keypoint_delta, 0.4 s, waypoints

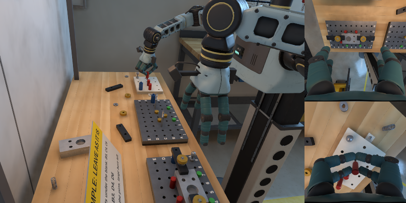R -1 462 1101, -10 99 10, 72 0 70, 0, tips 19 -6 109, 19 7 108, -19 14 109, -19 -14 109. L 133 265 398, 0 100 0, -18 0 98, 112, tips 19 66 131, 19 -66 131, -19 -66 131, -19 66 131. Base. Camera 516, 4 50 87, 100 -9 0

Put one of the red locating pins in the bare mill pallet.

R500482495500499500499499500t500501499i500498499m500496498r500504498 L500500500 B500500500
